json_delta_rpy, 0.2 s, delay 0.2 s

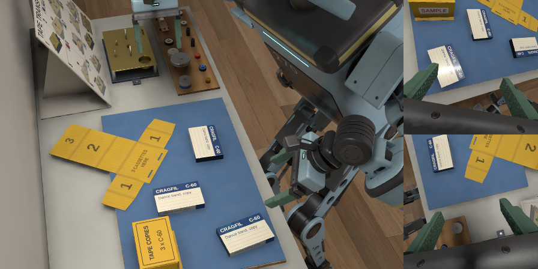R 404 -216 198, 15 38 -91, 93 -38 -1, 88. L 426 276 164, 38 -50 -78, -70 -71 11, 98. Base. Camera 969 807 1046, -40 -58 -71, -83 56 0

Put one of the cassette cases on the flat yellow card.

{"right": {"grip": 0.78}, "left": {"position": {"x": 16.1, "y": 0.9, "z": -19.8}, "rotation": {"roll": 3.1, "pitch": 2.1, "yaw": 7.4}, "grip": 0.82}}
